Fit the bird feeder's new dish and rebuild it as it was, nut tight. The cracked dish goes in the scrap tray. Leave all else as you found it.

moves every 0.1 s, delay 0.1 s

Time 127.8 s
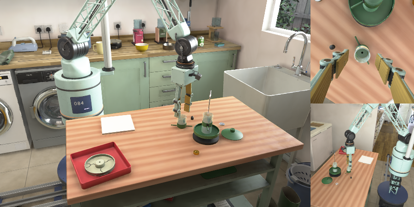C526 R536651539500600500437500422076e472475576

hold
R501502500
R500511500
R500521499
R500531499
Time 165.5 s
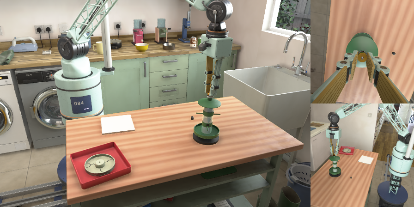C526 R565610514500600500477500597025e472478571

R499500500500543500500
R499501500500542500512
R499501500500527500500
R499501500500510500500
hold
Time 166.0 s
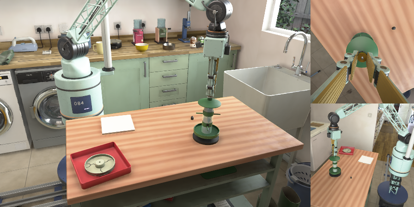C526 R564610514500600500539500592030e472478571

hold
hold
hold
hold
R501500500500483500500
R501500500500465500500
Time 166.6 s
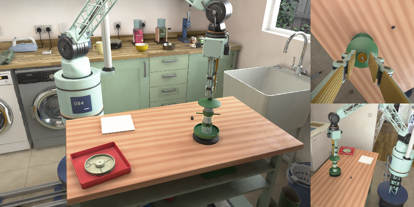C526 R564610514500600500532500595037e472478571

R500500500500456500500
R500500500500456500500
R500499500500457500500
R500500500500457500500
R500500500500456500500
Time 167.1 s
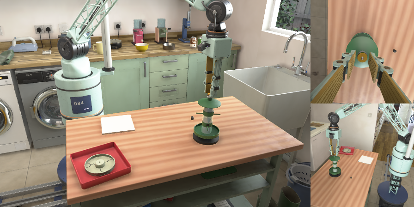C526 R564610514500600500455500590037e472478571

R500500500500456500500
R500500500500457500500
R500500500500457500500
R500500500500457500500
R500500500500456500500
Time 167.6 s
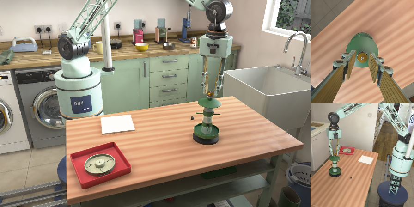C526 R564610514500600500405500532037e472478571

R500500500500456500500
R500500500499457500500
R500500500499457500500
R500499500500456500500
R500500500500456500500
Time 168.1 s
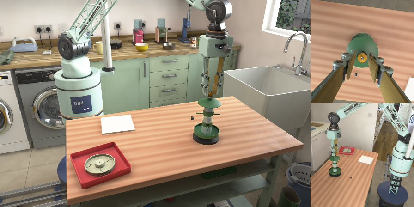C526 R564610514500600500411500455037e472478571

R500501500500457500500
R500500500500457500500
R500500499500457500500
R500500500500456500500
R500500501500456500500
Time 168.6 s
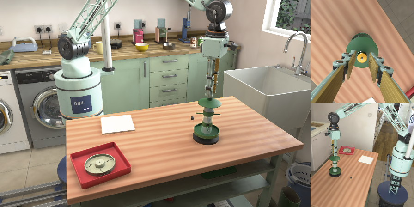C526 R564610514500600500469500405037e472478571

R500500500500457500500
R500500500500457500500
R500500500500457500500
R500500500499456500500
R500500500499456500500
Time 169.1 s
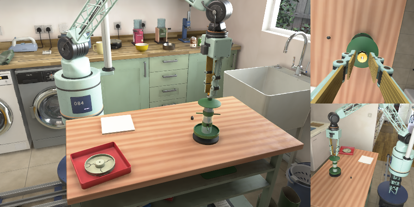C526 R564610514500600500545500411037e472478571

R500499500500457500500
R500500500500457500500
R500501500500457500500
R500500500500457500500
R500500500500456500500
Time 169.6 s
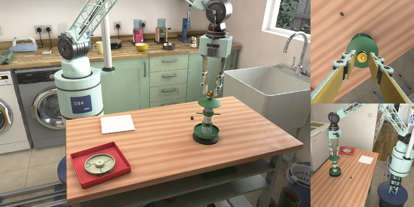C526 R564610514500600500595500468037e472478571

R500500500500456500500
R500500500500457500500
R500500500500457500500
R500500500500456500500
R500500500499457500500
